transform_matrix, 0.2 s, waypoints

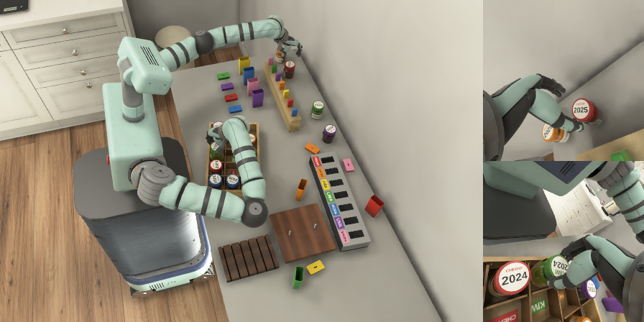R 313 -19 958, 0 0 -100, -50 87 0, 39, tips 13 9 105, 18 61 105, 3 60 105. L 743 369 963, 0 0 -100, -98 -17 0, 65, tips 13 -1 105, 17 -78 106, 4 -78 105. Base. Camera 169 -902 2158, 15 54 -82, 96 -26 0
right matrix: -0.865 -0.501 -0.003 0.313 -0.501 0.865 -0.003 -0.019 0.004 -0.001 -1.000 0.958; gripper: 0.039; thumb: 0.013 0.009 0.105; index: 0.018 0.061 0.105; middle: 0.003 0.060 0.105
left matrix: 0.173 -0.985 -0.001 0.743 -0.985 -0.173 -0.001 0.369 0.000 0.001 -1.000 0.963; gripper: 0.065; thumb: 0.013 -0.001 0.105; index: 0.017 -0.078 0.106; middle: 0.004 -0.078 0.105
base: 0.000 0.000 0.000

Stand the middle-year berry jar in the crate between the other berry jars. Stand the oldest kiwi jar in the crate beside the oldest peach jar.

right matrix: -0.865 -0.501 0.000 0.312 -0.501 0.865 -0.003 -0.019 0.001 -0.003 -1.000 0.936; gripper: 0.025; thumb: 0.015 0.031 0.102; index: 0.017 0.047 0.102; middle: 0.004 0.053 0.103
left matrix: 0.173 -0.985 -0.001 0.743 -0.985 -0.173 -0.001 0.369 0.000 0.001 -1.000 0.964; middle: 0.004 -0.078 0.106
